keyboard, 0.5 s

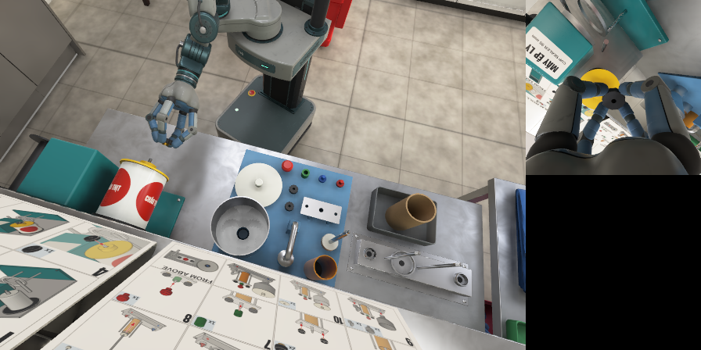R -249 638 354, -28 28 -92, 96 2 -28, 32, tips 0 -25 156, 26 0 156, 0 26 157, -25 0 156. Base. Camera 850, 2 93 37, 100 -2 0

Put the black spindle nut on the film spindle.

> a14 r19 s38 k14 q1 j2 x15
